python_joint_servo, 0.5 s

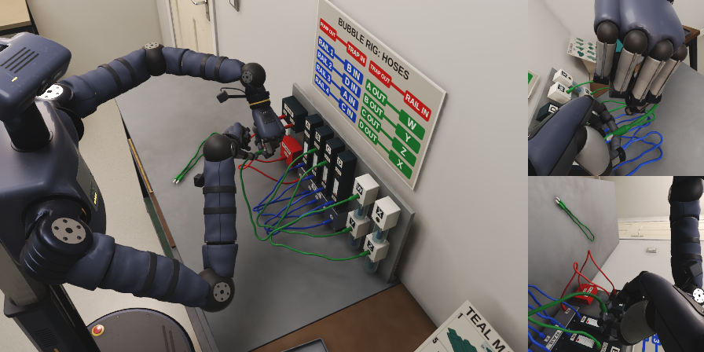R joints 53 13 -47 112 46 -74 -47, 532 74 307, 72 13 -68, -19 98 -1, 12, tips 15 28 124, 15 66 126, 6 43 74, -10 40 66, -22 39 60. L joints 87 37 -84 80 112 -65 -40, 581 103 259, -5 -1 -100, -19 98 0, 0, tips 17 -36 106, 19 -56 108, 7 -45 63, -10 -43 56, -22 -42 51. Torso joints 791. Base. Camera 273 -830 1157, 22 67 -71, 95 -31 0
right.servo_j([0.922, 0.231, -0.826, 1.951, 0.799, -1.288, -0.825])
right.gripper.move(0.012)
right.move_thumb(0.015, 0.028, 0.124)
right.move_index(0.015, 0.066, 0.126)
right.move_middle(0.006, 0.043, 0.074)
right.move_ring(-0.010, 0.040, 0.066)
right.move_little(-0.022, 0.039, 0.060)
left.servo_j([1.510, 0.646, -1.469, 1.403, 1.952, -1.136, -0.695])
left.gripper.move(0.000)
left.move_thumb(0.017, -0.036, 0.106)
left.move_index(0.019, -0.056, 0.108)
left.move_middle(0.007, -0.045, 0.063)
left.move_ring(-0.010, -0.043, 0.056)
left.move_little(-0.022, -0.042, 0.051)
torso.move(0.791)
base.move(0.000, 0.000, 0.000)

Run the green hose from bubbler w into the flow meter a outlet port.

right.servo_j([0.914, 0.217, -0.842, 1.927, 0.774, -1.257, -0.834])
right.move_thumb(0.015, 0.027, 0.125)
right.move_index(0.015, 0.065, 0.126)
right.move_middle(0.006, 0.044, 0.074)
right.move_little(-0.021, 0.039, 0.060)
left.servo_j([1.510, 0.646, -1.469, 1.401, 1.954, -1.137, -0.697])
left.move_thumb(0.019, -0.050, 0.098)
left.move_index(0.022, -0.042, 0.099)
left.move_little(-0.022, -0.041, 0.051)
